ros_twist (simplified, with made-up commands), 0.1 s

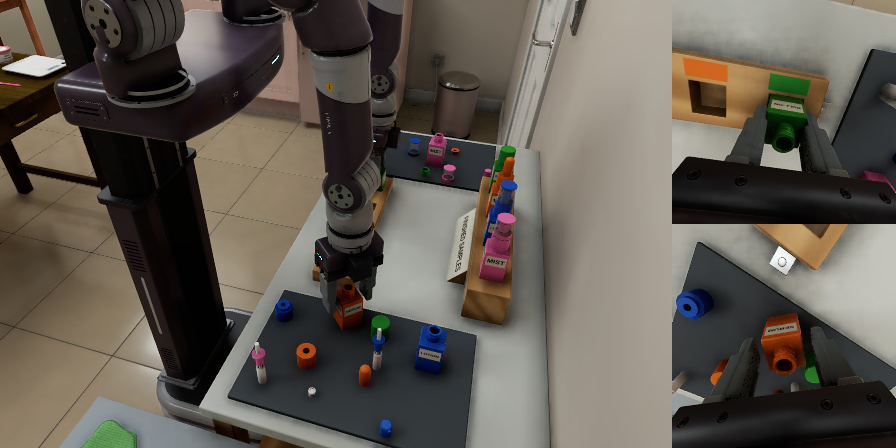R 390 -249 57, 0 0 -100, 74 68 0, 57. L 349 135 53, 0 0 -100, 2 100 0, 37. Base. Camera 524 -780 646, -22 75 -62, 96 29 1

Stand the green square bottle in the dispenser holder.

right_twist: {linear: {x: 0.000, y: 0.000, z: 0.000}, angular: {x: 0.00, y: 0.00, z: 0.00}}
right_gripper: {position: 0.057}
left_twist: {linear: {x: 0.000, y: 0.000, z: 0.000}, angular: {x: 0.00, y: 0.00, z: 0.00}}
left_gripper: {position: 0.034}
cmd_vel: {linear: {x: 0.000, y: 0.000}, angular: {z: 0.00}}
